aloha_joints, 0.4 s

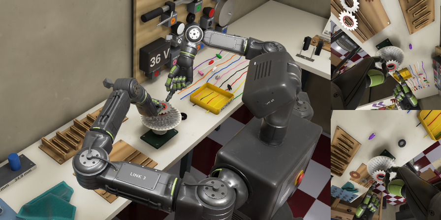R joints 96 53 -89 84 131 -84 119, 491 -166 216, -11 96 -24, -11 -26 -96, 0, tips 33 78 95, 29 109 121, 5 41 64, -10 37 59, -22 37 54. L joints 89 24 -80 92 108 -61 162, 483 -101 215, 7 -98 -18, 13 -17 98, 0, tips 32 -78 94, 29 -109 121, 5 -40 64, -10 -37 59, -22 -38 55. Torso joints 372. Base. Camera -211 768 1067, 47 -62 -63, -77 -64 5
[1.548, 0.423, -1.392, 1.607, 1.880, -1.060, 2.830, 0.00, 0.032, -0.078, 0.094, 0.029, -0.109, 0.121, 0.005, -0.040, 0.064, -0.010, -0.037, 0.059, -0.022, -0.038, 0.055, 1.683, 0.921, -1.552, 1.458, 2.279, -1.473, 2.083, 0.00, 0.033, 0.078, 0.095, 0.029, 0.109, 0.121, 0.005, 0.041, 0.064, -0.010, 0.037, 0.059, -0.022, 0.037, 0.054, 0.372, 0.000, 0.000, 0.000]

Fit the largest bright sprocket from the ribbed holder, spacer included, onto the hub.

[1.479, 0.464, -1.368, 1.640, 1.880, -0.989, 2.775, 0.00, 0.032, -0.078, 0.094, 0.028, -0.103, 0.123, 0.005, -0.040, 0.064, -0.010, -0.038, 0.059, -0.022, -0.037, 0.055, 1.710, 0.894, -1.567, 1.480, 2.234, -1.478, 2.138, 0.00, 0.033, 0.078, 0.094, 0.028, 0.104, 0.123, 0.005, 0.040, 0.064, -0.010, 0.037, 0.060, -0.022, 0.038, 0.054, 0.372, 0.000, 0.000, 0.000]
